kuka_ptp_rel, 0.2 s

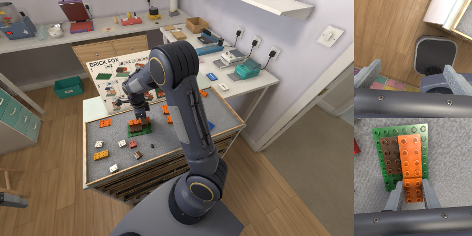R joints -20 37 -24 95 -8 51 -58, 493 -207 60, 0 0 -100, 89 -45 0, 30. L joints -1 -6 0 109 -20 78 5, 328 291 234, 0 0 -100, 0 -100 0, 110. Torso joints 534. Base. Head -40 52. Camera 29 -48 660, 47 -40 -79, -65 -76 0

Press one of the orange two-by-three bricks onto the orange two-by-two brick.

R: PTP_REL {A1 0.14, A2 0.23, A3 0.06, A4 -0.06, A5 0.03, A6 -0.18, A7 -0.03}
R: GRIP(0.4)
L: PTP_REL {A1 0.00, A2 0.08, A3 0.01, A4 -0.08, A5 0.00, A6 0.02, A7 0.01}
